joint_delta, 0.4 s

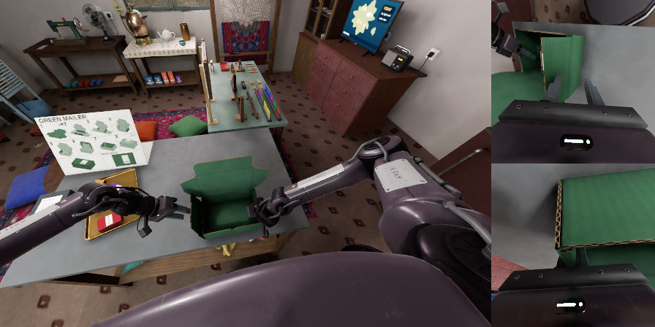R joints 67 42 -124 108 -19 -57 134, 419 -144 807, 55 -3 -83, 6 100 0, 9. L joints 59 60 -87 100 -49 13 122, 418 155 893, -3 -61 -79, 4 79 -61, 44. Torso joints 812. Base. Head -15 52. Camera 120 -6 1521, 60 -17 -78, -26 -97 1

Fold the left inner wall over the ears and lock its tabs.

R502492483495529490492498 L471427496479528444520500 B500500500
